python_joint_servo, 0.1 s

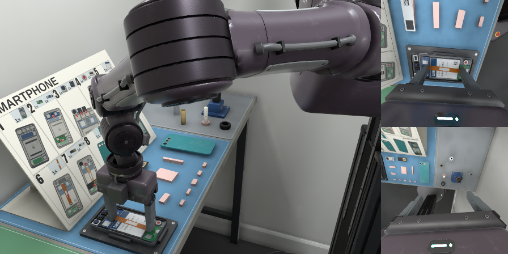R joints 1 141 26 122 -73 54 142, 363 -277 379, 0 0 -100, 0 -100 0, 110. L joints 100 44 -125 104 -61 0 46, 449 224 33, 0 1 -100, -98 20 0, 78. Torso joints 708. Base. Camera 234 730 548, 15 -86 -48, -99 -17 -1
right.servo_j([0.011, 2.455, 0.447, 2.128, -1.281, 0.938, 2.486])
right.gripper.move(0.110)
left.servo_j([1.745, 0.769, -2.183, 1.813, -1.069, 0.003, 0.804])
left.gripper.move(0.078)
torso.move(0.708)
base.move(0.000, 0.000, 0.000)

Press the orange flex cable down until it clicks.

right.servo_j([0.004, 2.459, 0.447, 2.122, -1.279, 0.939, 2.485])
left.servo_j([1.708, 0.770, -2.162, 1.794, -1.070, -0.009, 0.790])
base.move(0.000, 0.000, -0.001)
